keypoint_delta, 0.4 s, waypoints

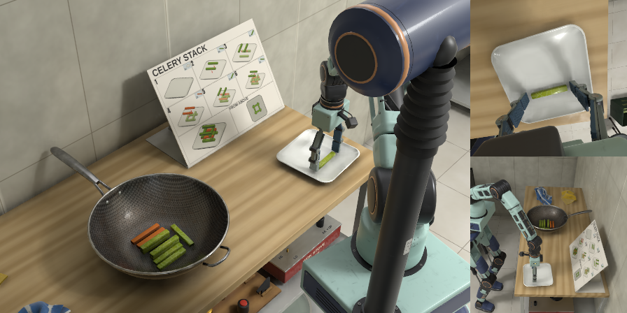R 259 1177 1421, 0 100 -1, 64 1 77, 100. Base. Camera 1204, 0 64 77, 100 0 0

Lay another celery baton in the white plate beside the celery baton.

R384425418499500502501501499 B500500500
